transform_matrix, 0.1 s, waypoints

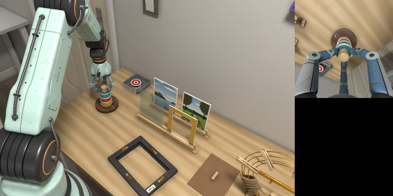R 359 392 117, 0 -1 -100, -40 91 -1, 36, tips 0 -26 146, 23 13 146, -22 13 146. Base. Camera 12 -429 841, 43 60 -67, 81 -59 -1
matrix: -0.915 -0.404 -0.003 0.359 -0.404 0.915 -0.008 0.392 0.006 -0.006 -1.000 0.117; gripper: 0.036; thumb: 0.000 -0.026 0.146; index: 0.023 0.013 0.146; middle: -0.022 0.013 0.146
base: 0.000 0.000 0.000

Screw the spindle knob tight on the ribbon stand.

matrix: -0.328 -0.945 0.000 0.360 -0.945 0.328 -0.009 0.393 0.009 -0.003 -1.000 0.118; gripper: 0.035; index: 0.022 0.012 0.146
